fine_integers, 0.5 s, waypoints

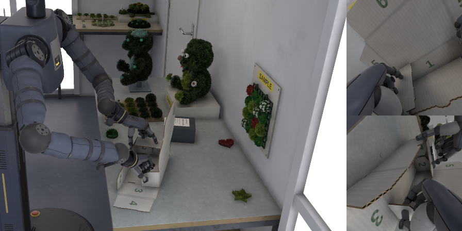R 508 -252 31, 56 -4 -83, 7 100 0, 0, tips 14 37 106, 19 51 106, 6 45 59, -10 43 56, -22 42 51. L 477 -64 78, 30 0 -95, -95 0 -30, 62, tips 15 7 124, 15 -98 125, 6 -44 74, -10 -40 66, -22 -39 60. Base. Camera 544 -1702 1038, 2 89 -45, 100 1 7
50784,-25179,3099,937,25438,-297,0,1443,3731,10627,1936,5141,10626,634,4544,5936,-993,4334,5568,-2167,4152,5110,47699,-6435,7845,-20566,20579,-3188,6232,1545,656,12404,1509,-9781,12503,648,-4371,7415,-1001,-4010,6604,-2167,-3905,5967,0,0,0

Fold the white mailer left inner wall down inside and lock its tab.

50317,-25075,1097,834,25711,-260,55,2082,5926,9179,2347,3661,9460,651,4447,6305,-1006,4363,5543,-2125,4140,5179,48852,-6578,7621,-20233,21013,-3177,4901,1433,172,12432,1514,-9786,12535,650,-4373,7427,-962,-3986,6621,-2148,-3904,5978,-3,0,-2
